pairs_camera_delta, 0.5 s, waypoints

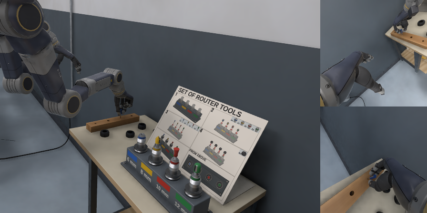R -200 27 1232, -11 94 34, 37 -28 89, 12, tips 15 32 124, 24 60 125, 6 58 126, -10 40 66, -21 39 60. L -487 -182 1267, -11 94 34, -89 6 -46, 96, tips 15 12 123, 21 -106 124, 4 -106 125, -13 -107 122, -28 -104 102. Base. Camera 529, 11 -93 -34

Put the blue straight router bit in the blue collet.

R: position x=+0 y=+0 z=+0 grip=-12 thumb thumb_x=+0 thumb_y=+6 thumb_z=-1 index index_x=-1 index_y=-6 index_z=-1 middle middle_x=+0 middle_y=-6 middle_z=-1 ring ring_x=+0 ring_y=+0 ring_z=-1 little little_x=+0 little_y=+0 little_z=-1 | L: position x=+0 y=+0 z=+0 | base forward=+0 left=+0 turn_left=+0.0
